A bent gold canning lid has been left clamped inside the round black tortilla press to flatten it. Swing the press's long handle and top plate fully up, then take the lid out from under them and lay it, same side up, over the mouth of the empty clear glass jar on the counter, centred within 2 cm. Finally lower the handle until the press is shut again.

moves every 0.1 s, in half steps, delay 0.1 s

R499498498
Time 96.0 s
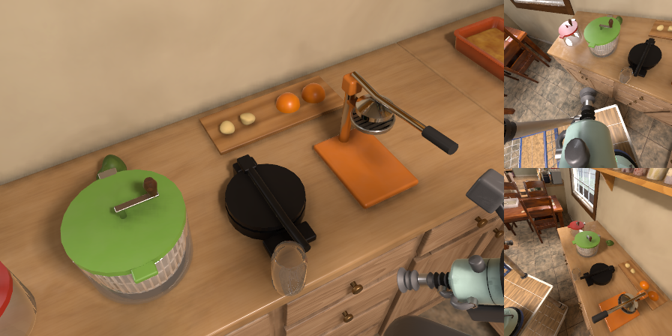C549 R534605300425558532543505590040e660586304

hold
R496498501502500501500
R489498503504502501500
R484498506508504502500e492482471
R481498509512504501500e490478457
R475498514514504502500e484474454
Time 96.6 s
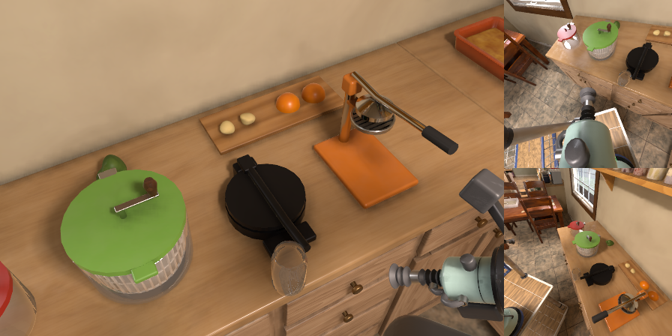C549 R531605301425556536544502590040e659584301

R470498518516506503500e477470450
R467500521516506501500e471466443
R461502526519504499500e462464439
R457506533521504500500e452462436
R455514539521504498500e443462437
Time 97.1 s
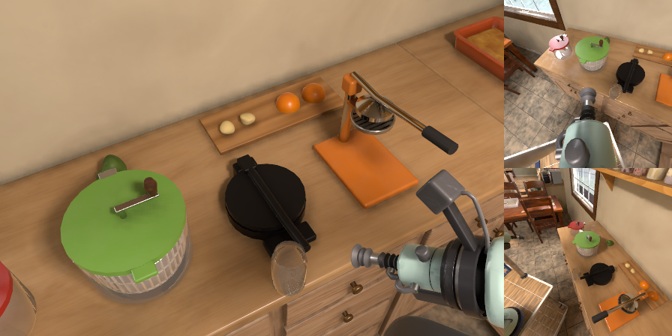C549 R522605308427549548548487587040e652575286

R455522545522502496500e432462440
R455528553521500494500e424464446
R457538560517500491500e413466456
R460548565516498488500e405470468
R467558569514496487500e401474481
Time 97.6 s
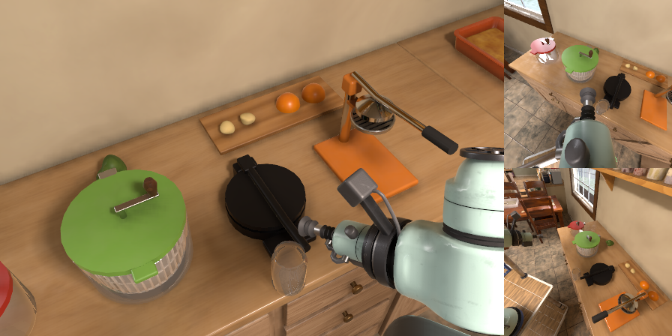C549 R510614323430543557547468582040e631565271

R475568576510494486500e399480495
R483578578504494487500e397484511
R493584579500494485500e400490527
R504588578496492486500e408496542
R515594575493492488500
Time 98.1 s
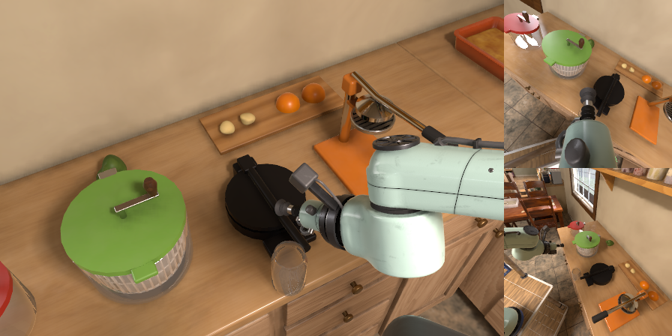C549 R505635345433550555537458583040e603560272

R525596570490492491500
R534594562488492492500e439514572
R540592554483492495500e453518580
R546590549480494498500e464522585
R547582539482494499500e476524582
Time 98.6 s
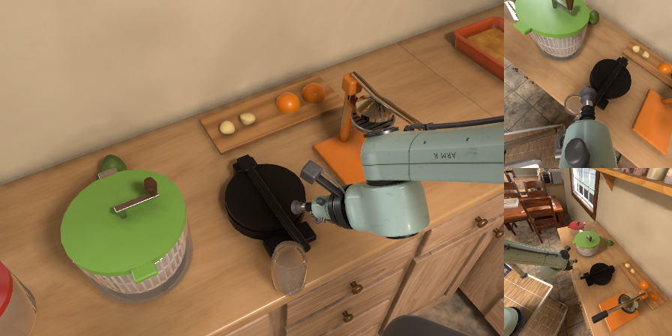C549 R514662364433561543528467590040e584562290

R550574529483494501500e486524577
R548566520482496503500e493526573
R544558515482498505500e502526565
R540548512484498506500e505524560
R536540506488498505500e508522550
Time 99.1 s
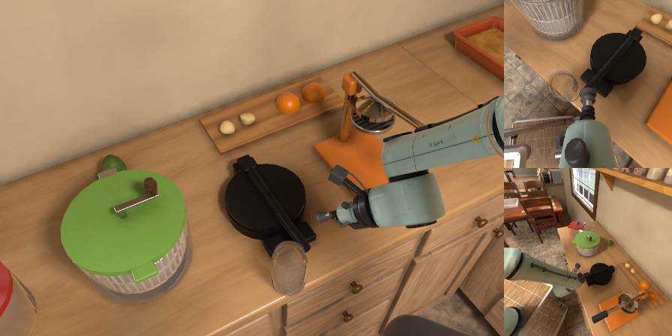C549 R527681371430565529525484596040e580569311

R529532502490498505500e509518540
R523522500491498503500e507516531
R516514501493500502500
R509508498498500501500
R502502499
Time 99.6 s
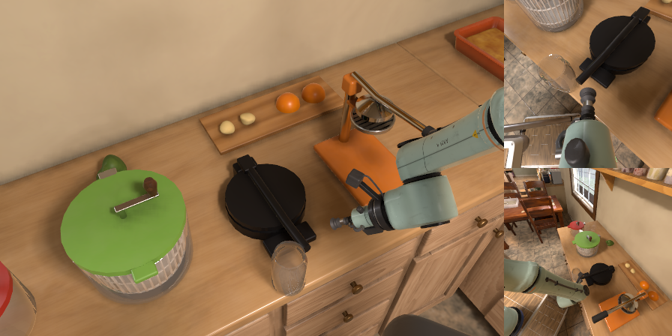C549 R533689372427565523524493597040e582574322

hold
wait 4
R499496496
hold
hold
hold
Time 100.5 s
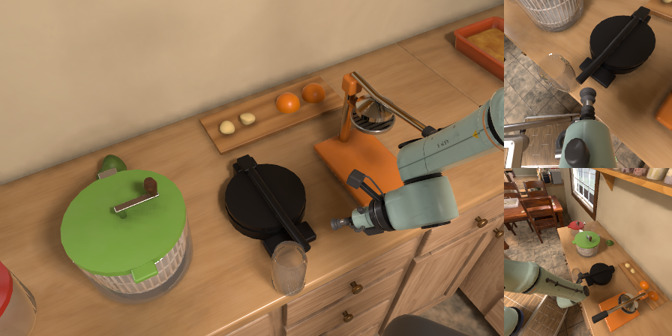C549 R533689372427564523524493597040e583574322

R494524498
R489552501
R486568504
R482572503499502502500
R476566505
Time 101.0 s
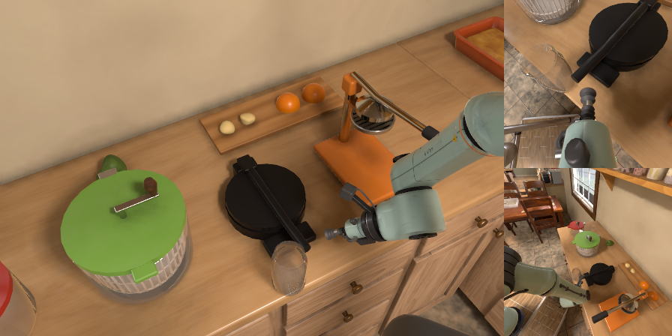C549 R531701373427564523524493597040e580581331

R469556507
R462542508
R460530507
R463520506
R467508505
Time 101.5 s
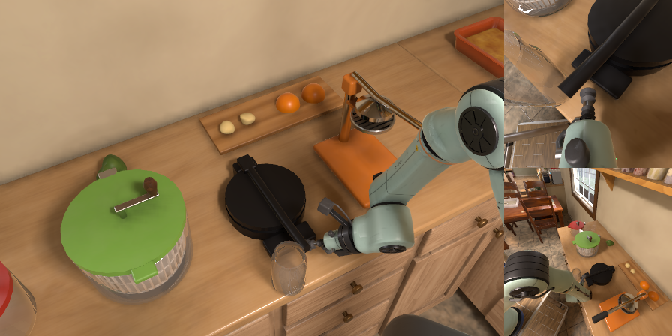C549 R521714375427564523525494597040e573593343

R477484500
R484456497
R487428502
R484404506501500502500
R480396513503500505500e515442434
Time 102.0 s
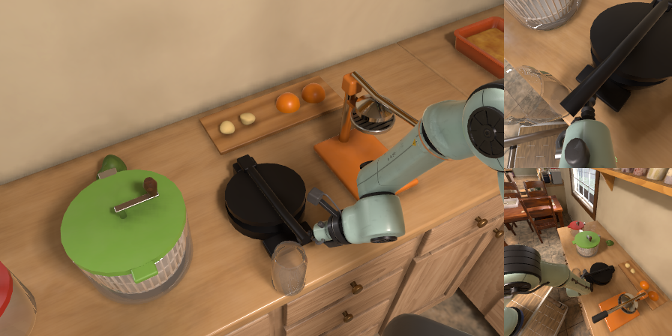C549 R516704377426564523525494597040e573589339

R475396522503500505500e510450436
R469396528503500505500e509458442
R465400533503500505500
R463404541503500505500
R459408546502500507500
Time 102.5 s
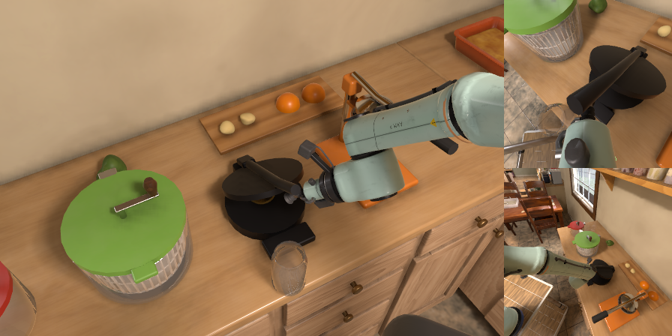C549 R509677385423559524525493597040e576577324

R458414552502500507500
R455420560502500507500
R453426567504500507500
R452434571504500507500
R453442576504502507500
